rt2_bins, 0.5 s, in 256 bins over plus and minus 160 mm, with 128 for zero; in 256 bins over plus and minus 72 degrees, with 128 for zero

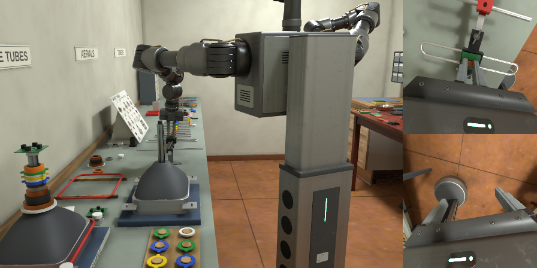R 398 -357 313, 0 0 -100, 11 -99 0, 110. L 595 283 123, 9 4 -100, -34 -94 -7, 13. Base. Camera -1028 754 516, 91 -35 -23, -36 -93 -2

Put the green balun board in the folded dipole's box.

0 128 128 128 128 128 128 0 125 126 124 131 121 128 255 128 128 128
